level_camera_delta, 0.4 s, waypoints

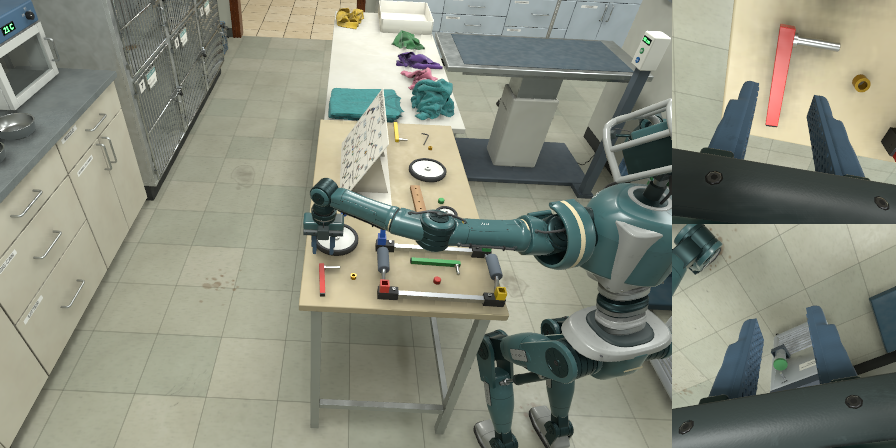R 1010 886 1310, 0 100 0, 28 0 96, 34. L -2 951 976, 0 100 0, 100 0 -2, 38. Base. Camera 1882, 2 66 75, 100 -4 0

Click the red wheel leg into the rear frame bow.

R500500500500501500500 L497511499500500500500 B500500500
